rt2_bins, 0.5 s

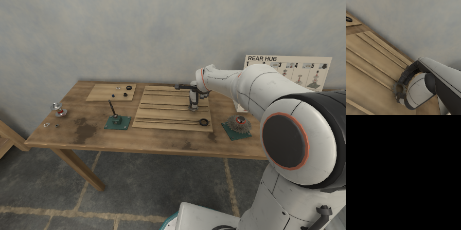R 640 219 42, 1 1 -100, 98 19 1, 35, tips 22 38 176, 33 92 177, 9 96 178, -14 61 81, -31 59 73. Base. Camera 19 177 604, 67 17 -73, 25 -97 0

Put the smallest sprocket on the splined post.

0 115 96 169 127 129 140 218 128 128 128 128 128 128 128 128 128 128 128 128 127 128 127 128 128 128
